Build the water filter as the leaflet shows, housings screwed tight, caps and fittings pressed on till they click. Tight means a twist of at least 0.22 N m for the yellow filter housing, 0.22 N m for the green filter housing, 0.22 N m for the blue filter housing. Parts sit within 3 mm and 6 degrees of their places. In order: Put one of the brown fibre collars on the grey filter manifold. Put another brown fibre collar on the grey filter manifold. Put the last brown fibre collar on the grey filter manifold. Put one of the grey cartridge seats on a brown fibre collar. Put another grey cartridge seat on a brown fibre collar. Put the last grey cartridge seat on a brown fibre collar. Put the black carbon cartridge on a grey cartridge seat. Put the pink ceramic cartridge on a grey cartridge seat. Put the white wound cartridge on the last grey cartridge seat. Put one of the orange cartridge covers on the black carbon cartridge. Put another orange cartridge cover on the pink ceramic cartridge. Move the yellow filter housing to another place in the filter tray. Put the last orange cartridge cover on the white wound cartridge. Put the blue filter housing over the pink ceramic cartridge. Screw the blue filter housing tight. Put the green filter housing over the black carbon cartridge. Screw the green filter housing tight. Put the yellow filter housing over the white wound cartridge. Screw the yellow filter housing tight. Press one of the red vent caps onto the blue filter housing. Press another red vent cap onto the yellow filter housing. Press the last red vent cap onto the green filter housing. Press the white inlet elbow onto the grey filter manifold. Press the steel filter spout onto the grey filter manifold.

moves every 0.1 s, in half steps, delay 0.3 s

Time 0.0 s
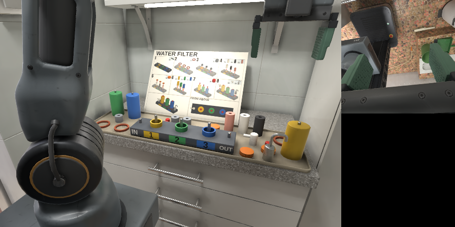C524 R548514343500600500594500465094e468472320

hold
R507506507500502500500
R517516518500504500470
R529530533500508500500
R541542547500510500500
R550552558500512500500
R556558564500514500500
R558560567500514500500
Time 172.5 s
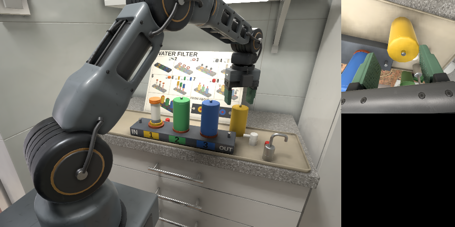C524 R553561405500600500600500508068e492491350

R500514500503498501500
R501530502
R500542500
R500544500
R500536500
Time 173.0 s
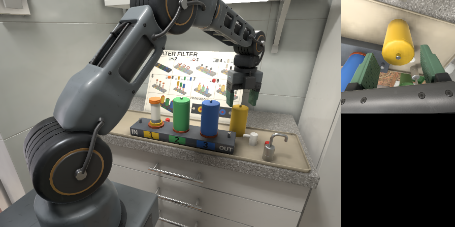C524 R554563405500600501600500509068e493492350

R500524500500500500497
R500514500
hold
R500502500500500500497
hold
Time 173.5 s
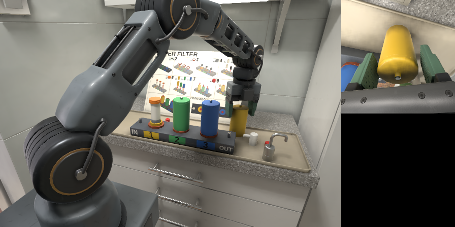C524 R554572405499600501600501509065e495494352

R500500500500500500497
hold
R500500500500500500497
hold
R500500500500500500497
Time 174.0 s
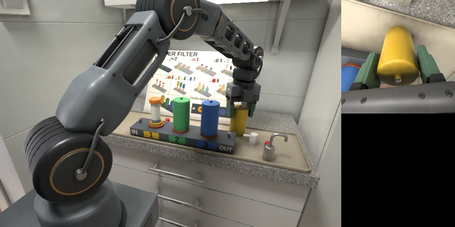C524 R554572405499600501600501509059e495494352

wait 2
R500482500
R499462498500498500497
R497438488500494500500
R494424473500488500500
R490412452500470500500
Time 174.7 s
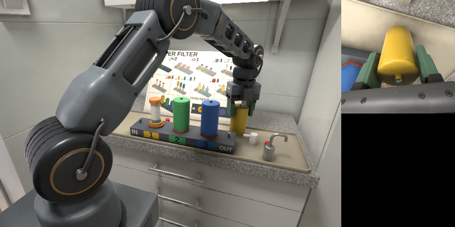C524 R554569405499600501600501509056e494493351

R483406437500452500500
R472402435500436500500
R460402440499422498500
R444408455499414498500
R429420472500408500500
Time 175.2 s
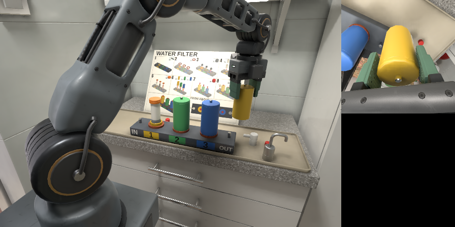C524 R550546393499600501591500541056e485482341

R408446498498406501500
R393474520498406501500
R383490534500406500500
R380496540500406500500
R378500544500406500500
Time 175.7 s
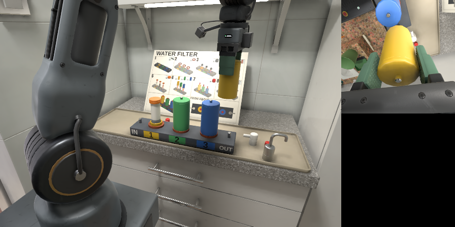C524 R533530387500600501541500591056e472475332

R379502546500406500500
R384502545501408502500
R390504544501414502500
R404514539500424500500
R420524531500434500500
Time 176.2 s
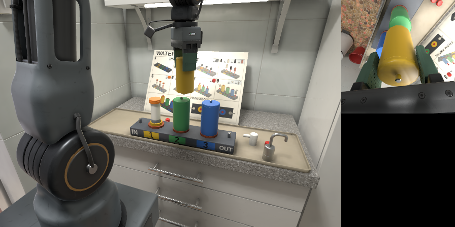C524 R502529397500600501459500591056e459471325

R445532522501454502500
R467532515501474502500
R484522505500488500500
R494508502500496500500
hold
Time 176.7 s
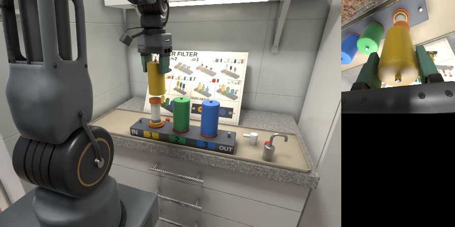C524 R482534405500600501416500554056e456471325

hold
R500506500498502501500
R500512500
R500516500
R500518500
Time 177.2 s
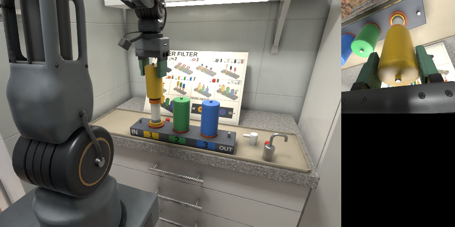C524 R480537405500600500415500552056e456471326

R502530499
R502544499
R500556500
R500562500
R500560500
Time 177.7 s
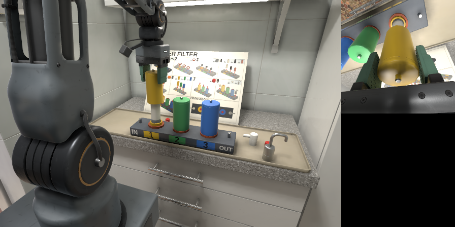C524 R481544405500600500415500552056e456472328

R500550500
R500536500
R500524500
R500516500
R500510500
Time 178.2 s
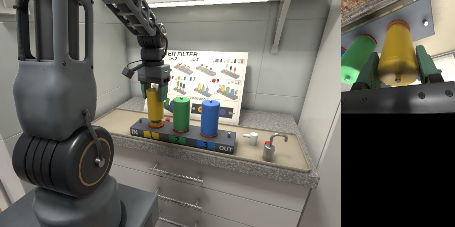C524 R481557405500600500415500552056e457472332

hold
hold
R500506500501550502500
R500506500500600500500
R500506500500624500500
R500506500500626500500
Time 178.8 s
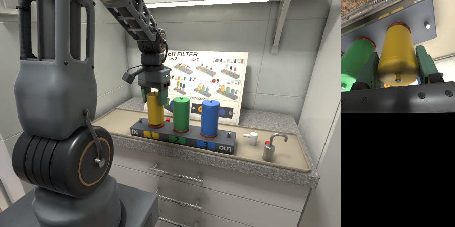C524 R481560405500600500416500555056e458473333

R500506500498624501500
R500506500498624501500
R500506500500626500500
R502506499500626500500
R502506499498624501500
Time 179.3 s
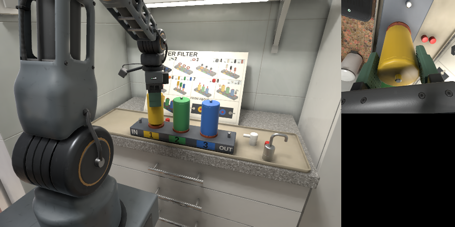C524 R480560405499600500510500600056e458473333

R502506499498624501500
R499506498498626501500
R499506498498626501500
R499506498499626503500
R499506498499626503500
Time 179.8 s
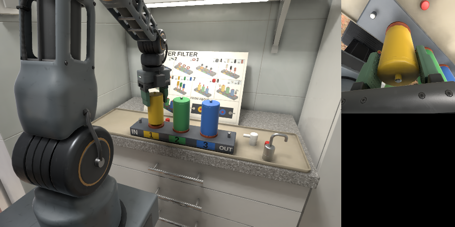C524 R481560405500600500594500535056e458473333

R499504498498624501500
R499504498499624503500
R499504498499626503500
R499504498498626501500
R497504499500626500500
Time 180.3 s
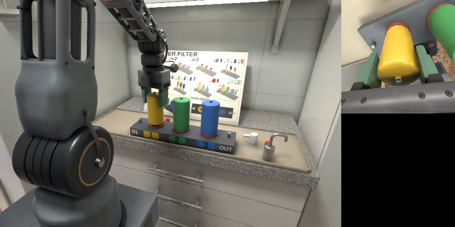C524 R481560405500600500579500439056e458473333

R497504499501626502500
R497504499499626503500
R497504499498624501500
R498504501498624501500
R498504501498626501500
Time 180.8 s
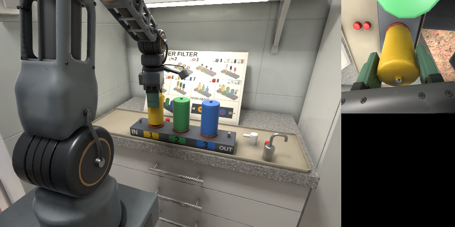C524 R481560405500600500469500405056e458473333

R498504501498626501500
R498506501498616501509
R498504501498576501500
hold
R498504501501506502500
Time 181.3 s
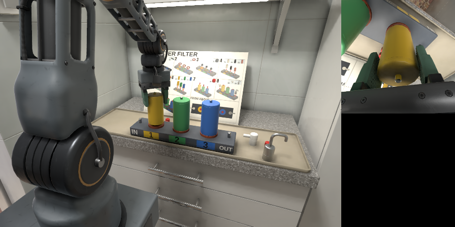C524 R481561405500600500401500486056e458473333

hold
R500502500
R502500499498492501500
R500500500500452500500
R500500500500406500500
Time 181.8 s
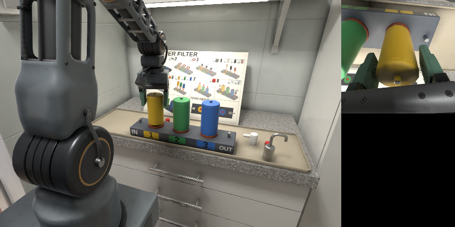C524 R480561405499600501400499509065e458473333

R500500500500382500500
R500500500500378500500
R500500500502376499500
R500500500502376499500
R500500500500378500500
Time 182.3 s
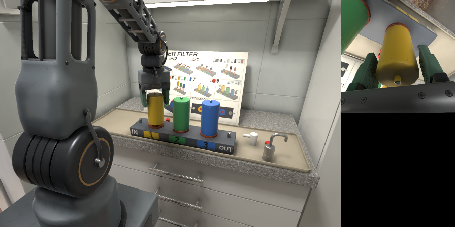C524 R481561405499600500411499455065e458473334

R500500500500378500500
R500500500500376500500
R500500500500376500500
R500500500500378500500
R500500500500378500500
